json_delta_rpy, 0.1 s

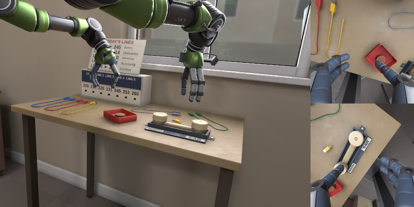R 460 -284 959, 0 0 -100, -75 -66 0, 85, tips 0 -52 145, 12 51 147, -12 50 147. L 488 116 938, 0 0 -100, 34 -94 0, 60, tips 0 39 145, 12 -38 147, -12 -38 147. Base. Camera -194 -509 1066, 86 46 -21, 49 -87 8

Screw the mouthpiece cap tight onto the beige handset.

{"done": true}
